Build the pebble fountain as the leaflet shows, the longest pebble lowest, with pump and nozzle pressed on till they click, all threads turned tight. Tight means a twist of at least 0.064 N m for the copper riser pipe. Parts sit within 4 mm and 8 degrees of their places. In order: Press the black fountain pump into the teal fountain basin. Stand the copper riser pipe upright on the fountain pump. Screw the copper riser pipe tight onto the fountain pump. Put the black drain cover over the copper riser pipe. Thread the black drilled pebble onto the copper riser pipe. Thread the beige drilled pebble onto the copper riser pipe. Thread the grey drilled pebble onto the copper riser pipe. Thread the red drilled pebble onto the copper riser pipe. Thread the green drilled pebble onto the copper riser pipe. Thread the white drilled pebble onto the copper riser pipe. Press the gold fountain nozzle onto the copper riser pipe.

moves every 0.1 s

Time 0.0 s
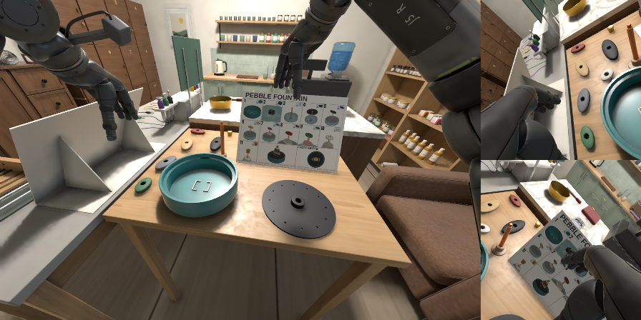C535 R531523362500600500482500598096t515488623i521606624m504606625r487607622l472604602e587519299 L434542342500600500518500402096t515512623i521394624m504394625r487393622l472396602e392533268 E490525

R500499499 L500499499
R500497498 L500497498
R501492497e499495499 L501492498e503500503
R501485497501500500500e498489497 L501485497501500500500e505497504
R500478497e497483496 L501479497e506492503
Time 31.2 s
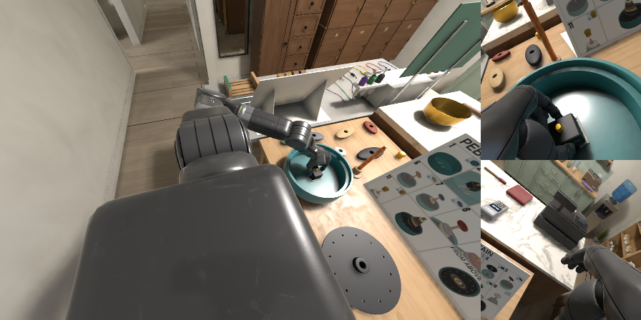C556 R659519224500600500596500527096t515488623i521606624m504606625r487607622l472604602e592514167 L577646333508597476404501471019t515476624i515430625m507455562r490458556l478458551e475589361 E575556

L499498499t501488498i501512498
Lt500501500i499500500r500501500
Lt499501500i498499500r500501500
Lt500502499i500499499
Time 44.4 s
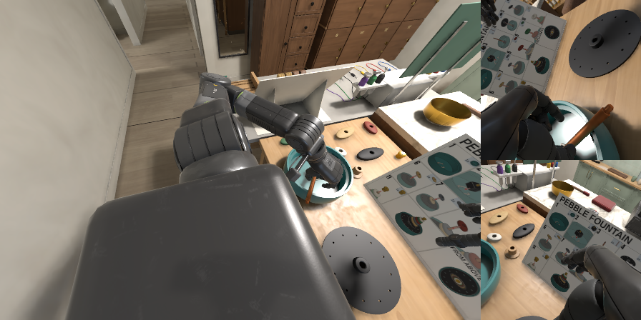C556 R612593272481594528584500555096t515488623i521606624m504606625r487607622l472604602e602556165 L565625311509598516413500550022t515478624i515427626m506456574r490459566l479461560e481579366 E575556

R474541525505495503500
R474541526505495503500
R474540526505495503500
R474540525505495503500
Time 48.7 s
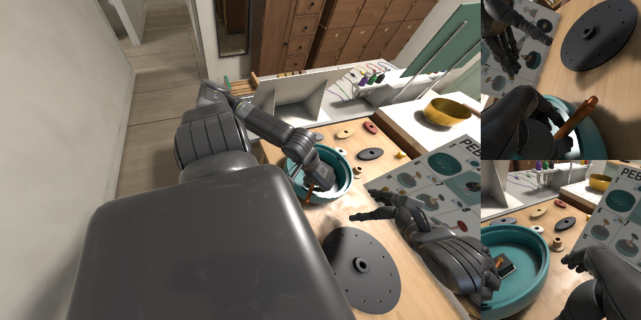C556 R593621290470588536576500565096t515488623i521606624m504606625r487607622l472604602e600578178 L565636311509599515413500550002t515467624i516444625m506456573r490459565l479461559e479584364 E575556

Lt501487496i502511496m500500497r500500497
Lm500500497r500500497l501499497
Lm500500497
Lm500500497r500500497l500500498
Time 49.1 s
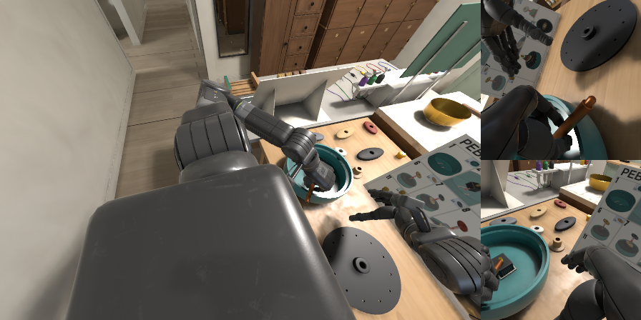C556 R593621290470588536576500565096t515488623i521606624m504606625r487607622l472604602e600578178 L565636311509599515413500550000t515464624i517446625m506456569r490459561l479460555e479584364 E575556

Lm500500497l500500498
Lt500497499i500503499m500500497r500499497l500500498
L500497499t500501500i500500501m500500497l500499498
L500495499i500501500
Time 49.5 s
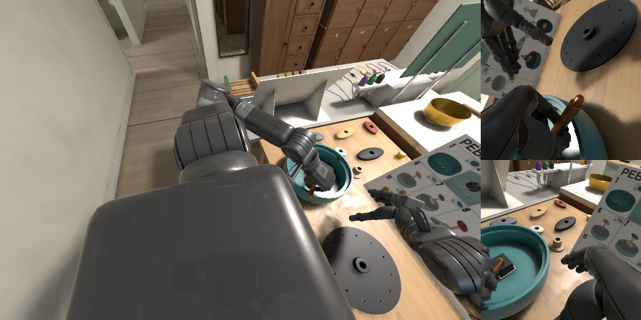C556 R593621290470588536576500565096t515488623i521606624m504606625r487607622l472604602e600578178 L565636311509599515413500550000t515461623i517449624m506456566r490459558l479460553e479584364 E575556

L500492499t500499500r500499500l500499500
L500490499m500500501
L500491499
Lt500497499i500502499
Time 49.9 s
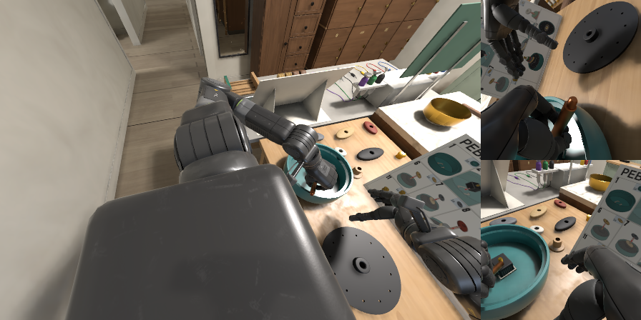C556 R593621290470588536576500565096t515488623i521606624m504606625r487607622l472604602e600577178 L566633311509599515413500550000t515462623i517449624m506456565r490458558l478459553e479582365 E575556

Lt501496499i501504499
Lt501495499i501505499m500500498r500499499l500500499
Lt501494498i501506498
L500498499t501492498i501508497m500499498r499499498
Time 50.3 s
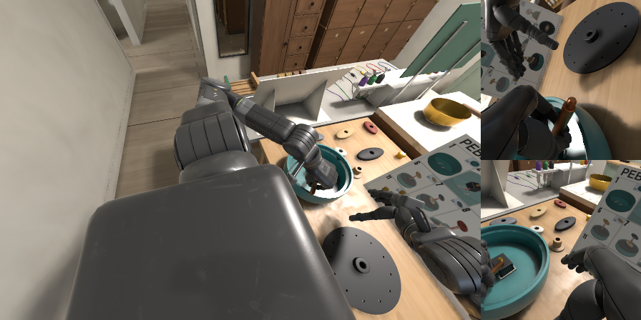C556 R593621290470588536576500565096t515488623i521606624m504606625r487607622l472604602e600578178 L565633311509599515413500550000t515461623i517449624m506456565r490458558l478459552e480582365 E575556

L501495499497500502500t501491497i501508496
L503493500493499504500t501490497i502509497l500499499
L505492502489499506500m500500499
L505492504487498508500
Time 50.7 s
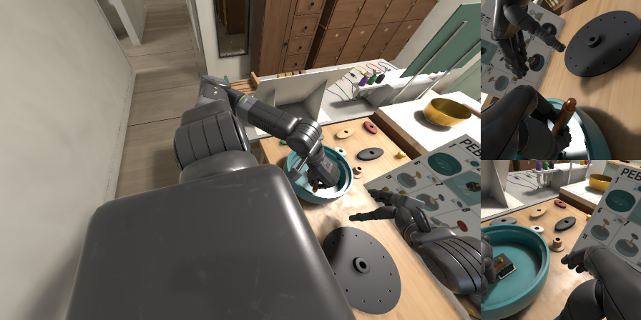C556 R593621290470588536576500565096t515488623i521606624m504606625r487607622l472604602e600578178 L566631311504600506413500549000t515461623i518450625m506455563r489457556l478458551e480580366 E575556

L505491506485498508500i501510496
L505491506484498509500t501490497
L506491506484497509500
L507491506484497509500t501492498i500508497
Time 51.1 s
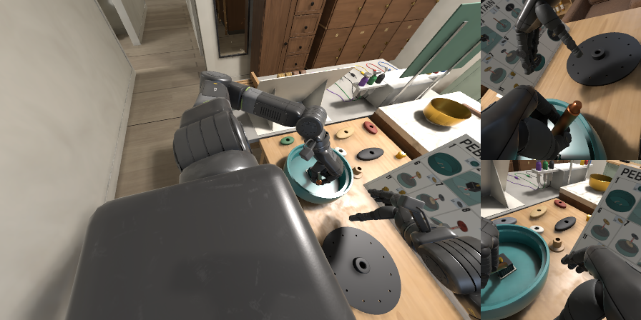C556 R593621290470588536576500565096t515488623i521606624m504606625r487607622l472604602e600578178 L568628313492598484411500546000t515461624i518450625m506455563r489457556l478458551e482578367 E575556

L506492506484498508500t501495499i500504499
L505493506485498507500t501496499i500503499m500500501r500500501l501501501
L504494505488498506500i501504499m500501502
L503495504490498505500r500501502l501501502
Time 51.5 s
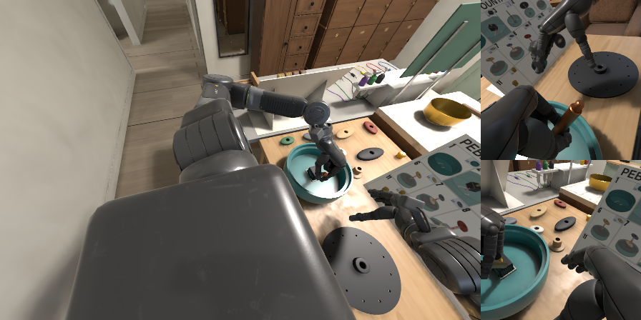C556 R593621290470588536576500565096t515488623i521606624m504606625r487607622l472604602e600578178 L570625315483592464410500543000t515462624i517449625m506455564r490457557l478459552e483580366 E575556

Li500505498m500500502
L500498499498500501500i500506498
Lm500500501
hold
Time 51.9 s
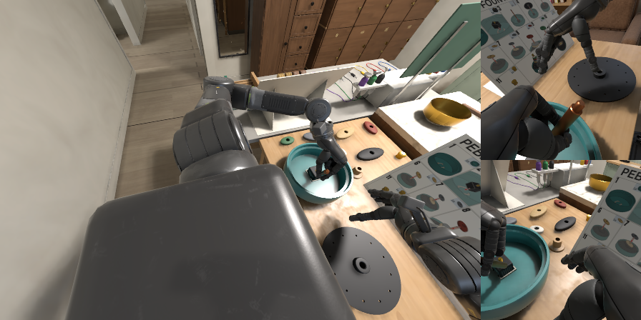C556 R593621290470588536576500565096t515488623i521606624m504606625r487607622l472604602e600578178 L571624316481589459410500543000t515462624i517449625m506456566r490458558l478459553e484581366 E575556

L500499499
L500498500499500501500
L501497502497499503500
L502495504496499504500
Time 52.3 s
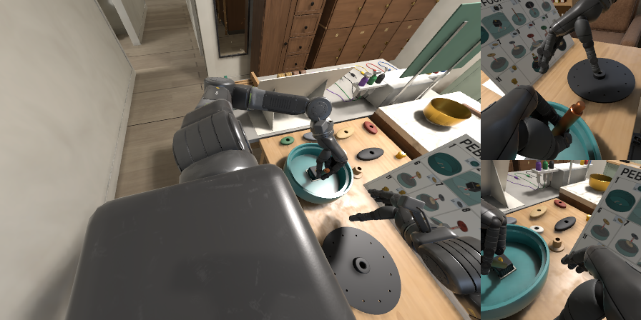C556 R593621290470588536576500565096t515488623i521606624m504606625r487607622l472604602e600577178 L571624316479588457409499542000t515462624i517449625m506456566r490458558l478459553e484582366 E575556

L503494505495499505500
L503494505494500506500
L503495506493500507500
L503495506493500507500
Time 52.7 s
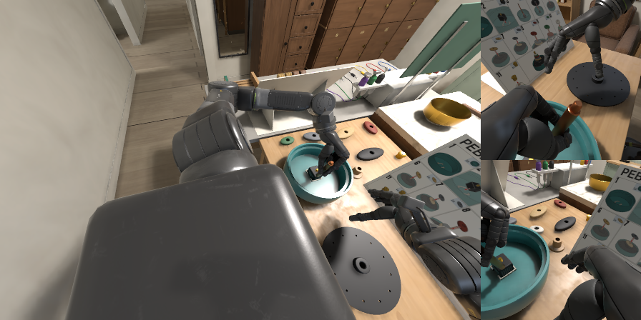C556 R593621290470588536576500565096t515488623i521606624m504606625r487607622l472604602e600578178 L572622318473582450409495542000t515462624i517449625m506456566r490458558l478459553e487584365 E575556

L503496506494499507500
L503497505495499506500
L502497505495500506500
L501497503496500504500t500493498i501507497
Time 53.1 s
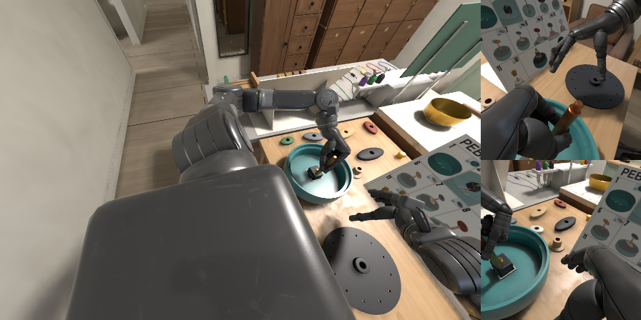C557 R593621290470588536576500565096t515488623i521606624m504606625r487607622l472604602e600578178 L573621321465574442410490542000t515462624i517450625m506456566r490458558l478459553e491586364 E575556

Lt500492498i501508497m500500499r500500499l500500499
Lt501491497i502509496m500500498r500499498
L500499499t502489497i502510497
Lt502488496i502511496m500499498l500499499
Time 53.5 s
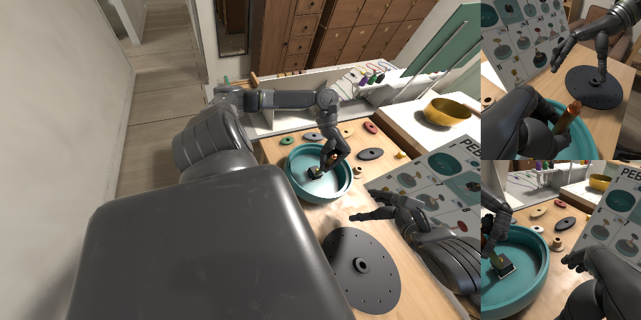C557 R593621290470588536576500565096t515488623i521606624m504606625r487607622l472604602e600578178 L573621321465573441410490542000t515461624i517450625m506456564r490457557l478459552e492587364 E575556

L500498499i502512495
L501496500500498501500
L502493502498495501500t502488496r500500499
L502492504497493501500
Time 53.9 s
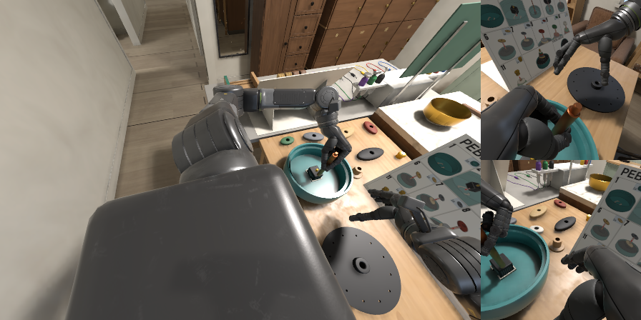C556 R593621290470588536576500565096t515488623i521606624m504606625r487607622l472604602e600578178 L574619322467572439408490538000t515461624i520451625m506455563r490457556l478458551e491586364 E575556

L502492505497492502500
L503493505497492502500
L503494506496492502500t502488496
L503496506495492502500
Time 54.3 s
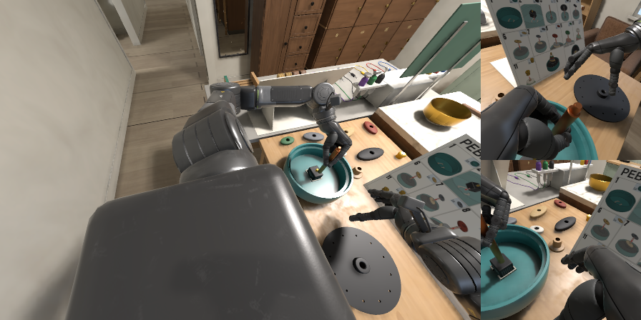C557 R593621290470588536576500565096t515488623i521606624m504606625r487607622l472604602e600578178 L576617325472567431405489528000t515461624i520451625m506455563r490457556l478458551e489585365 E575556

L503497507495491502500t503488496
L502498507496490501500
L502498507496490501500
L502499505496490501500
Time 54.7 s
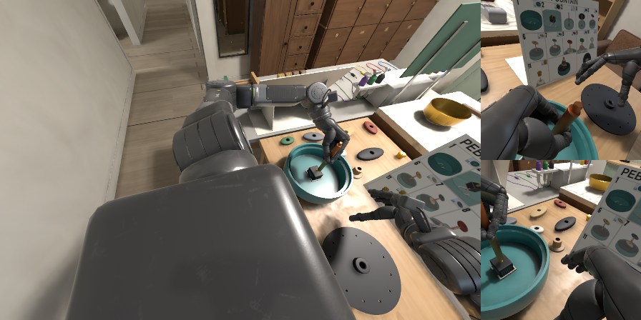C557 R593621290470588536576500565096t515488623i521606624m504606625r487607622l472604602e600577178 L577616327479563425402488517000t516461624i520451625m506455563r490457556l478458551e486583365 E575556

L502499505496490501500
L501500505497490501500
L500500504497491501500
L500499502498494500500t503488496
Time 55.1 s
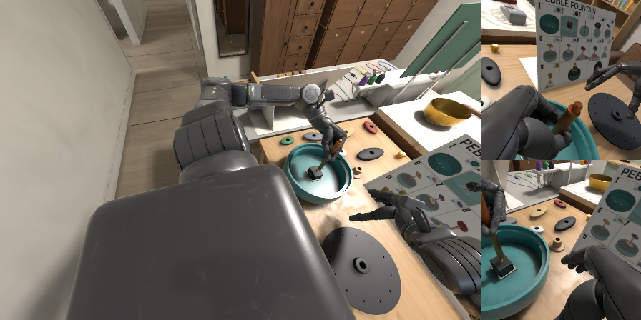C557 R593621290470588536576500565096t515488623i521606624m504606625r487607622l472604602e600577178 L578617330489559420401488504000t516461624i520451625m506455563r490457556l478458551e482581365 E575556

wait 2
L499499498
hold
Lt503488496
L499500499501500501500
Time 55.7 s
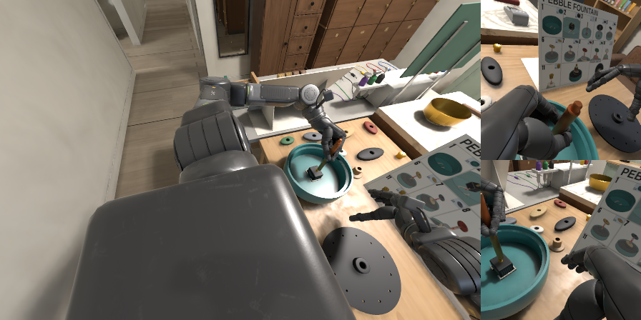C557 R593621290470588536576500565096t515488623i521606624m504606625r487607622l472604602e600577178 L578617330491558419401488502000t516461624i520451625m506455563r490457556l478458551e481581365 E575556

hold
L498499499501500501500t504488496
L498499498i500512495
L499500498
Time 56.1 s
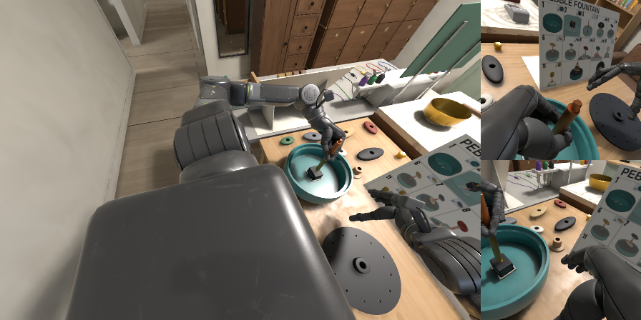C557 R593621290470588536576500565096t515488623i521606624m504606625r487607622l472604602e600577178 L578617330491558419401486502000t517461624i520451625m506455563r490457556l478458551e481580366 E575556

L499502498
L499503499
L499504499
L500504499
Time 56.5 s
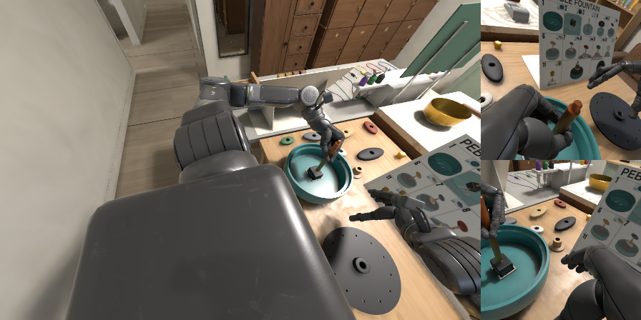C557 R593621290470588536576500565096t515488623i521606624m504606625r487607622l472604602e600577178 L578618330491558419401486502000t518461624i521451625m506455563r490457556l478458551e481581365 E575556

L500505499
hold
hold
Lt499488496i498510496
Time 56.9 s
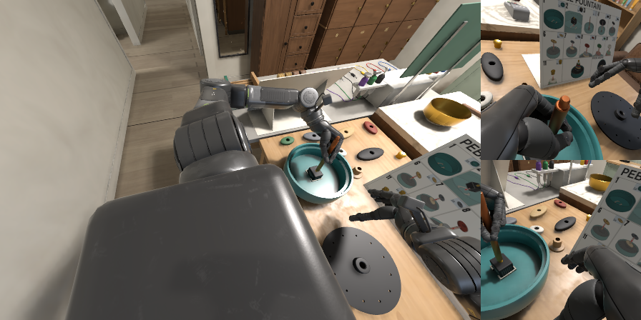C557 R593621290470588536576500565096t515488623i521606624m504606625r487607622l472604602e600577178 L578620330490558419401486502000t517461624i521452625m506455563r490457556l478458551e481582365 E575556

hold
Lt500488496i499511495
hold
L499499498t501489497i501509496
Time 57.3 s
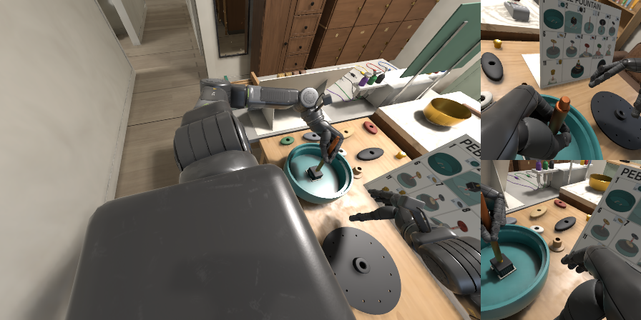C557 R593621290470588536576500565096t515488623i521606624m504606625r487607622l472604602e600577178 L578620330490558419401486502000t515461624i517451625m506455563r490457556l478458551e481582365 E575556

L499499497t501491497i501507497
L499499495t502490497i502509497
L499499495t502489497
L499500495t502488496i502511496
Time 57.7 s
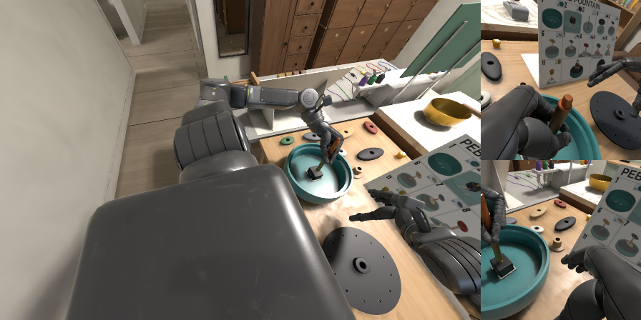C557 R593621290470588536576500565096t515488623i521606624m504606625r487607622l472604602e600577178 L578620328490558419401486502000t514460624i518450625m506455563r490457556l478458551e481582365 E575556

L499500495t502489497
L500499495t502488496
L500499496i501511496
Lt502487496
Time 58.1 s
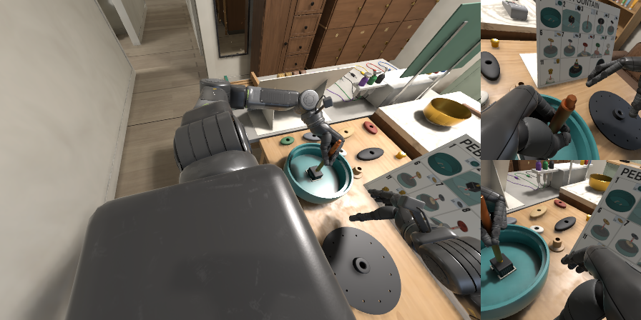C556 R593621290470588536576500565096t515488623i521606624m504606625r487607622l472604602e600577178 L578620327490559419401486502000t514460624i517451625m506455563r490457556l478458551e481582365 E575556

Li502512495
Lt502485495
hold
Lt503483495
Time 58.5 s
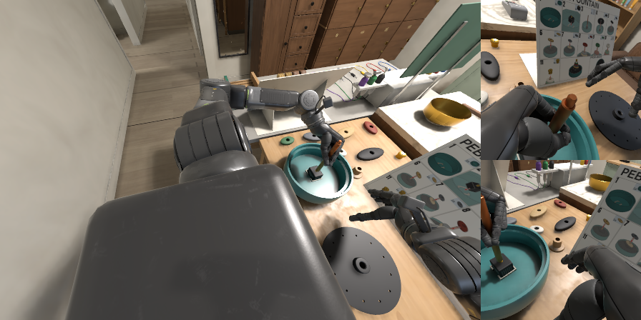C557 R593621290470588536576500565096t515488623i521606624m504606625r487607622l472604602e600577178 L578620327490558419401486502000t514460625i518451625m506455563r490457556l478458551e481582365 E575556

Lt502487496
Rr500499500
Ri501500500m501500500r500480501l501492504
Ri502500500m502500500r501448487l503463506
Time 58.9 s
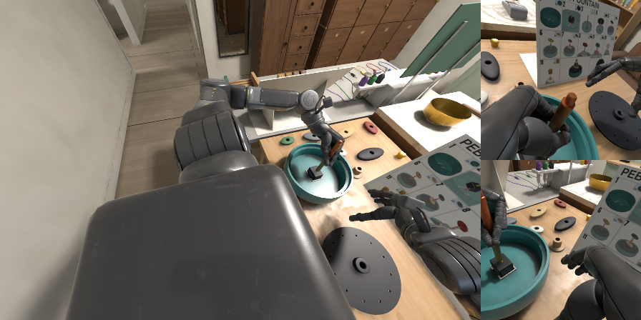C557 R593621290470588536576500565096t515488623i522605624m504606625r487594623l472599605e600578178 L578620327490558419401486502000t514459625i518450625m506455563r490457556l478458551e481582365 E575556

Ri502500500r502437457l507439486
Rr502458447l506446460
Rr502486461l505473456
Rr501499487l501496474 Lt502489496i502511495
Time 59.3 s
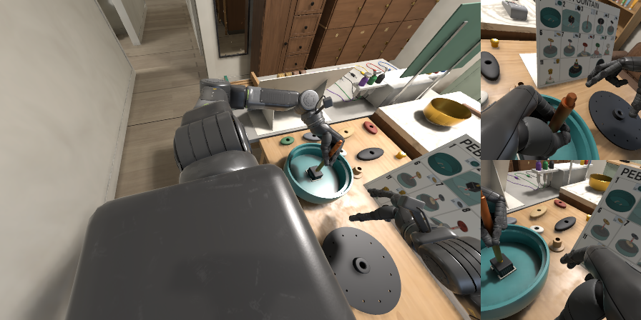C557 R593621290470588536576500565096t515488623i523606624m506606625r490540570l479538567e600578178 L578620327490558419401486502000t514459625i518450625m506455563r490457556l478458551e481582365 E575556

Rr500500498l500500491
R499498499t500502501i501494501m500497500r500500497l500501494 Lt501491496i500509496
R498493502499497499500t500508501i501489501m500492500 Lt501490496i499510496
R496486507498494497500t500511501i500486501m500488500 L499499498499500500500t501488496i499512495
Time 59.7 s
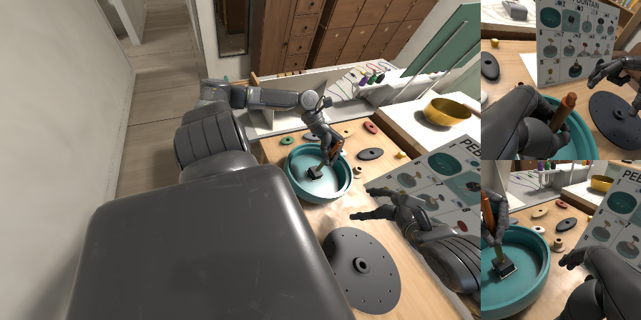C556 R593620291470589534575500567091t515493624i524597626m506601625r490540567l479539560e600577178 L578620327490558419401486502000t514459624i518450625m506455563r490457556l478458551e481582365 E575556

R493478512497491495500t500512501i500488500m500488500 L499500499497500500500t502486496i501514494
R490472516496488494500t500512500i500489500m500488500 L499500499496499500500i501515494
R490468518495486493500t500512500i500489500m500488500 L500500499496499500500t503487496i502513495
R489467519495486492500t500512500i500488500m501488500 L500501498495499500500t503490497i501512496
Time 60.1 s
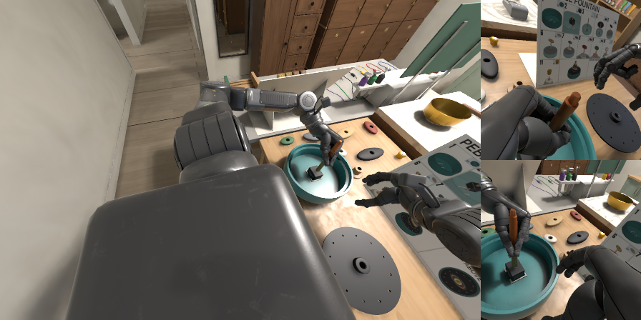C557 R589609298473593524562498578061t515508624i524582626m506585625r490540566l479539559e602567187 L578620327491554416401486502000t513459625i519451625m506455563r490457556l478458551e481584364 E575556

R489465520495485492500t500512500i500489500m501488500 L500501498494499500500
R489466519495485492500t500511500i500495500m500489500 L499501498493499501500t503488496
R489466519495485493500t500508500i500496500m500495500 L499501499493499500500t503487496
R488468520495486493500t500502500m500496500 L500501499493499500500t503488496
